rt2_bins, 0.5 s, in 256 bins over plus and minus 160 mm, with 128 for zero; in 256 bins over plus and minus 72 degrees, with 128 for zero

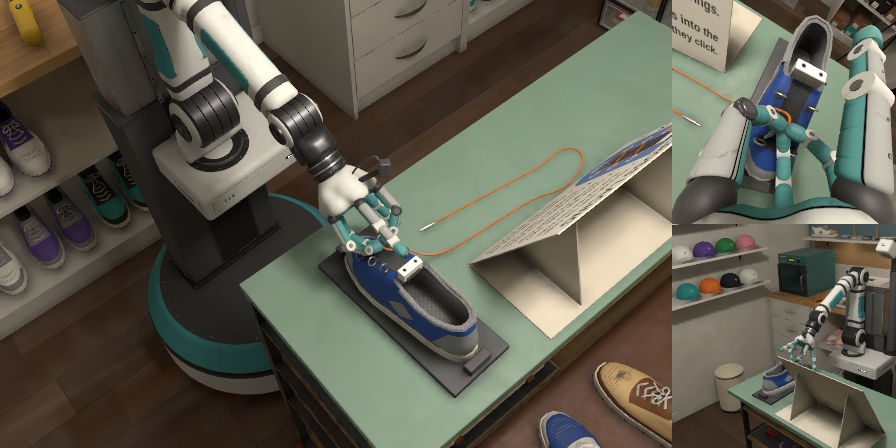R 583 13 109, 75 3 -66, -30 -87 -38, 3, tips 0 -9 133, 101 -33 139, 6 7 134, -7 9 134, -94 -30 142. Base. Camera 1087 -420 1114, -48 33 -81, 66 75 -8

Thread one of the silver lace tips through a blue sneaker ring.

0 124 131 123 130 131 126 255 128 128 128 128 128 128 128 128 128 128 128 128 128 128 128 128 128 128
